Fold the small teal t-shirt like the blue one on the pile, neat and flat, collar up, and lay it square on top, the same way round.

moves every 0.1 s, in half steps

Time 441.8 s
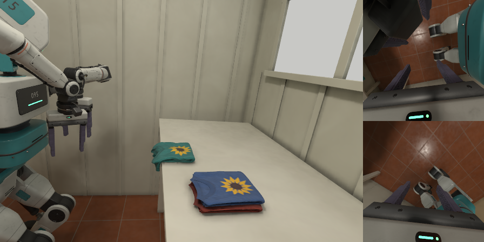C517 R394601431490599506427496432090e379489371 L390594460500600500400500495090e391530534

R518518524514456498500e506500524
R522518532518456494500e508502522
R528518544526456490500e512504518
R538520568536460484500e520510514
R548516592546470478500e528520508
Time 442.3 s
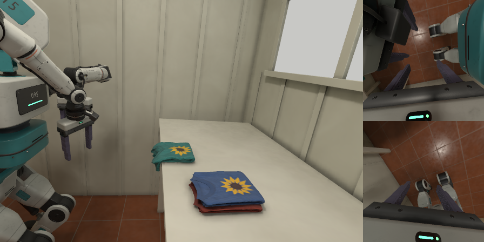C517 R401606442492597523460518410090e383491376 L390594460500600500400500495090e391530534

R552506604552486476500e534528496
R554490606554502476500e536532486
R558474598554514478500e536536480
R562462586554520480500
R566456570552526482500
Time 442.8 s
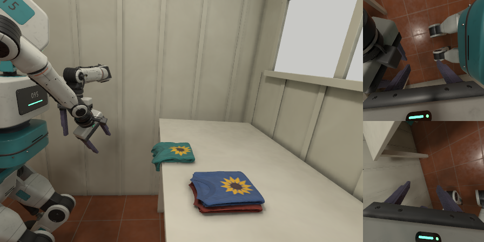C517 R415604466509578561468561427090e392500373 L390594460500600500400500495090e391530534

R570452554548532482500e532544480
R574452538544534482500e532548480
R576460518540536482500
R574466502536536482500
R570474486530536482500e532554488
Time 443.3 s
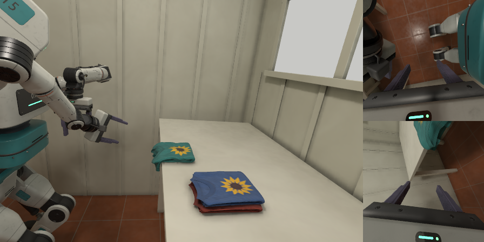C517 R435593477542545579465588469090e401512369 L390595460500600500400500495090e391530534

R568482474524538482500e530556488
R564494462518538484500e528558492
R556502454512538484500e524556496
R548508446508538486500e522558498
R540516442504538488500e520556500
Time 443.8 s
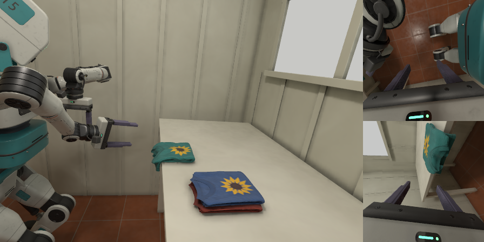C517 R453591466575522562474597498090e408528367 L390595460500600500400500495090e391530534

R534520438502536488500e518554502
R524522438498534490500e514552502
R518520438496532492500e510548502
R512522438494530494500e508542500
R508522442494528494500e508538502
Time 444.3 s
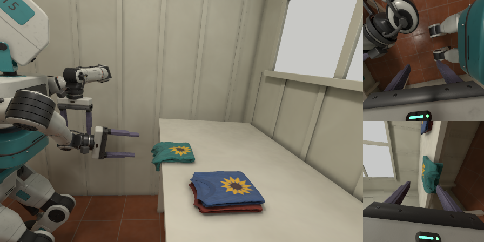C517 R459596451591516538482598502090e411541367 L390595460500600500400500495090e391530534

R504520448494526496500e506536502
R500518454494522496500e504534502
R498516460494518498500e502528500
R498512466494514498500e500524500
R498510474496512498500
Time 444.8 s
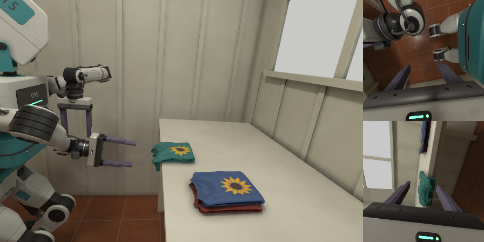C517 R459601437598514517486599499090e412549367 L390595460500600500400500495090e391530534

R498506482498508500500
R498502492498504500500
R498502496
hold
hold
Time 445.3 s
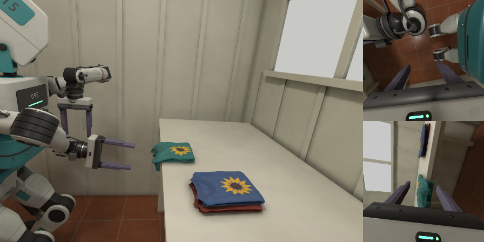C517 R459602435598514513486599498090e412551367 L390594460500600500400500495090e391531534

hold
R502500502500500500530e500506496 L514502504500500494530
R504502502e498516494 L528502508502498488500
R504504502e500518494 L536504512502498484500
R502504504500500498500e498520494 L538504512502498482500e496502506
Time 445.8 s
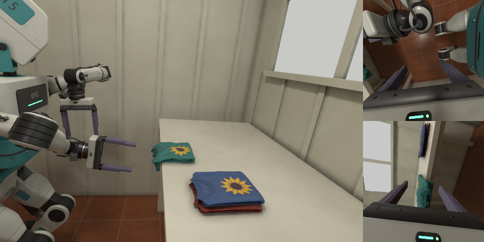C517 R459603435598514512486599498116e412553366 L396595461509600501401509494121e390530535

R502500506e498518494 L540502512500498482500e494494510
R502502504e498516492 L542504512500498480500
R504502504e496520494 L544506514502498480500
R504504502e496520494 L544506512502498480500
R506504504502500498500e500510500 L546504512502498478500
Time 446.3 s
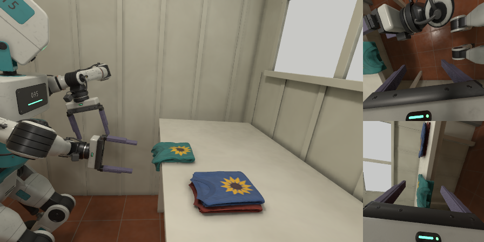C517 R460604436598513512487599498120e411558364 L407597465527596503404527493120e389528538

R504504504e502502504 L546504514502498476500
R504502506e502500504 L546506514502498476500
R504504504 L548506514502498476500
R504504504500500498500 L548506512502498474500
R504504504 L548506512502498474500
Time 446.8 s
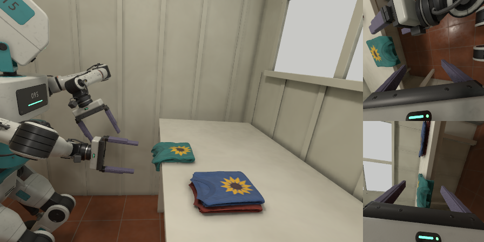C517 R462605437599511512489599499120e412559366 L420598468549587506413549492120e388529539

R504504504 L546506512502498474500
R506504506 L546508512502498474500
R506504506500500498500 L546508512502498474500
R504504504 L546508512502498474500
R504504504 L544506510502498474500
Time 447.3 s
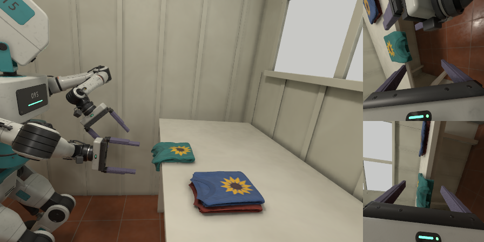C517 R463606438599510512490599499120e412560367 L432600472567574508426567491120e390532539

R504502504 L542506508504498474500
R506502504 L540508508504500474500e508508490
R506504504500500498500 L540508508502500474500
R504504506 L540508508502500474500
R504504504 L538510508504500476500
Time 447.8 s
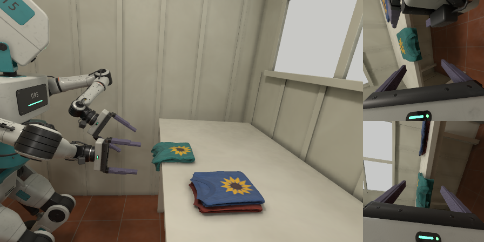C517 R464607440599509512491600499120e412561369 L444602474584554511447584493120e392536536

R504504504 L536510508504500476500
R504504504500500498500 L534508506502500476500
R504504506 L530508506502500476500
R504504504 L530508506504500476500
R504502504 L528510504504500478500
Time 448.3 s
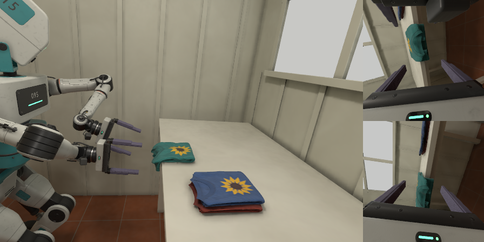C517 R465607441599508512492600499120e412562370 L453605476594533512467594496120e395543532

R504504504 L526510504502500480500
R504504504500500498500 L524510504502500480500e508522484
R504502504 L524510504502500480500e508520482
R504502502 L522510504502500482500e506526486
R504502502 L520510502502500484500e504534494
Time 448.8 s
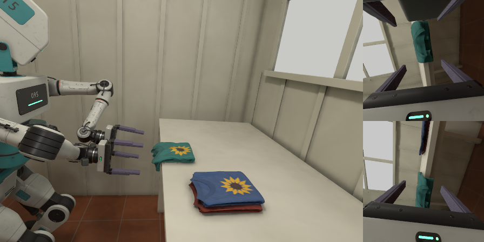C517 R466608442599508512492600499120e413563371 L460607477598515513485599498120e397550528

R502502504e500502500 L518508504502500484500e500538498
R502502504e500502506 L514508502502500486500e502534498
L508504500502500492500e500520498
hold
L500498500
hold
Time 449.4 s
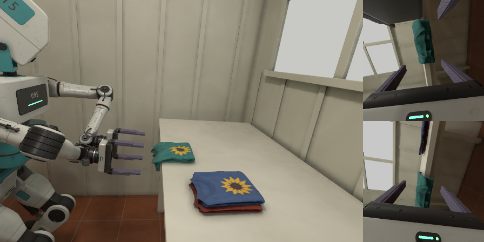C517 R467609442599508512493600499120e413563372 L462609477599507513493600499120e397557527

R502500500502500498482 L500500500500500500482
R506502500 L506502500
R510506502 L512506500e496516510
R516508502500500498500 L516508500500500498500e496520510
R520508502 L520510502e496522508
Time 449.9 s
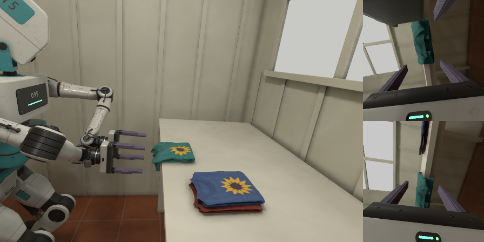C517 R469609443599506512494600500102e413564372 L465610477599506513494600499102e397560528

R524510502500500498500 L524510500500502498500e494526510
R526506504 L526510502500502498500e492528514
R528506504500500498500 L528508504500500498500
R530504504500500496500 L532504502500500498500
R532502506 L534502500
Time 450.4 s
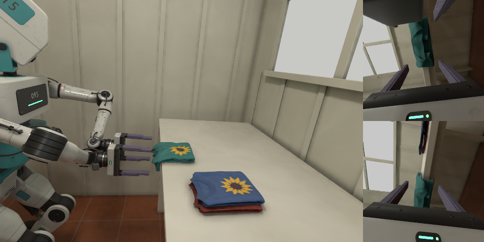C517 R477611443599503512497600500102e413566374 L472612478599504513496600499102e396565529

R534500504 L532502502500500498500
R534500504e502492506 L532500502
R534500504e502492506 L534500502
R534500504e502496508 L534498504
R532500504 L532500504
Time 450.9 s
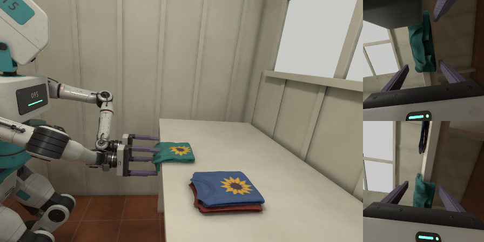C517 R486611445599503512497600500102e413565376 L481612478599503513497600499102e396565528

R528500504 L530500504
R526500502 L526500504
R522500502 L522500504
R518500502 L518500502
R510500502
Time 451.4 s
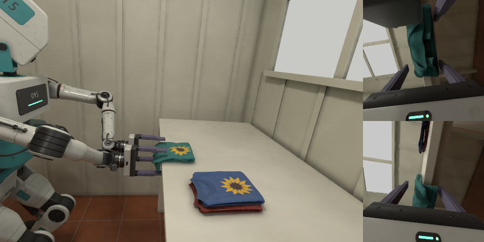C517 R493611445599503512497600500102e413565378 L488612479599503513497600499102e396566526

hold
R500500500 L500500500
hold
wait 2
R504498500 L504498500
R508496502 L508496500
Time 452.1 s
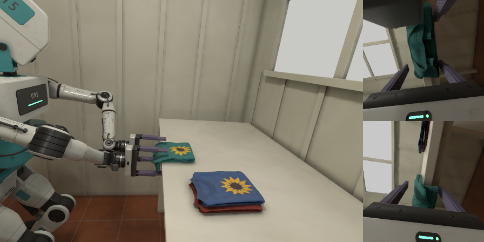C517 R494611446599503512497600500102e413565378 L489612479599503513497600499102e396566526

R508494502 L508494500
R506494502 L508494500e502486498
R504494500 L506494500e502488498
R502496500500498502500 L502494498
R500494500 L498494500
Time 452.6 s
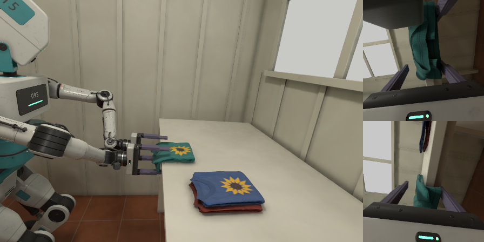C517 R495610446599504513496600500102e413564377 L491610479599503513497600499102e397564526

R498492500500500500500 L498492500
R498492500 L498494500
R496494500 L496494500
R494496498 L494494500
R492496498e500492498 L492494500
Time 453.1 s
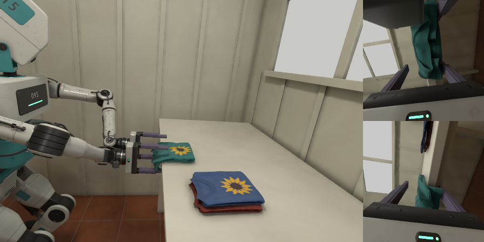C517 R494608446599504513496600500102e413563377 L489608479599503513497600499102e397563527

R490494498e502488502 L490496498
R490496500e500494496 L490498500
R490498500e500500498 L492496500
R490494498 L490494498
R490496498 L488494498
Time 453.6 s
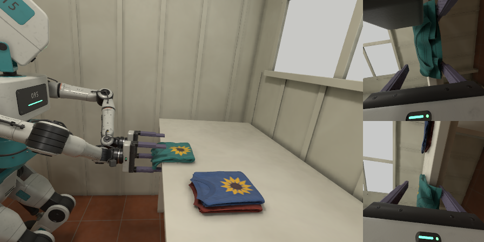C517 R491607445599504513496600500102e414562376 L487607479599503513497600499102e396562528

R490496498 L490494500
R490494500 L490494500
R490494500 L490494498
R490496498 L490494498
R490494498 L490494498
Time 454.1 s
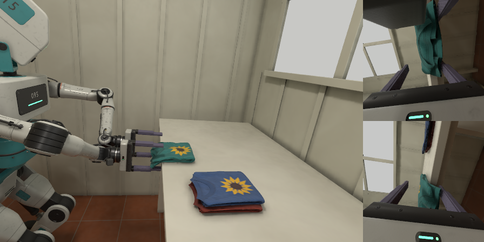C517 R488606445599504513496600500102e413561375 L484605479599503513497600499102e396561529

R490492498 L492492498
R492494498 L492492498
R496492500 L494492500
R496490500 L496490500
R496490500 L496488500
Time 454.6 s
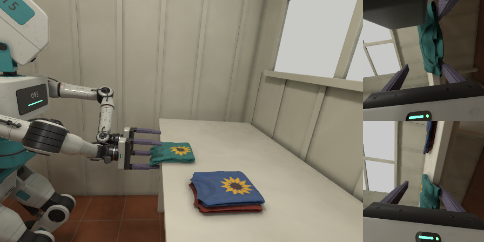C517 R486603445599504513496600500102e413560374 L482603478599503513497600499102e396560530

R496490500 L496490500
R498492500
L500498500
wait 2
R502500500500500500488 L502500500500502500488
R504500502500500500476 L504500500500502500476
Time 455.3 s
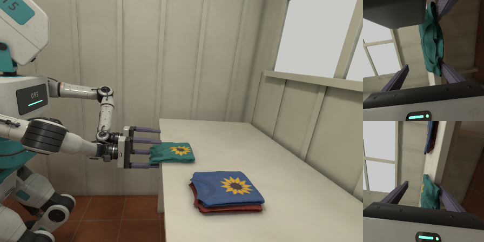C517 R486602445599504513496600500102e413559373 L482602478599503513497600499102e396559530

R502502502
R500504500500500500464 L500502500500500500464
R500506500 L500506500
R500506500500500500468 L500508500500500500483
R500508500 L500508500
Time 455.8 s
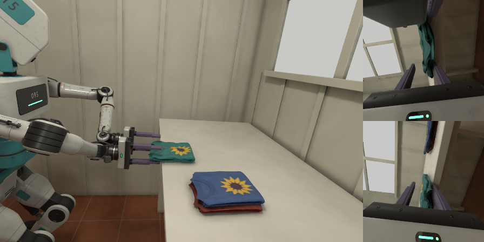C517 R486603445599504513496600500054e413560374 L482603478599503512497600499054e396560530

R500508500500500500488 L500508500500500500488
R500508500 L500508500
R500508500500500500488 L500508500500500500488e502498494
R500508500 L500508500
R500508500500500500488 L500506500500500500490
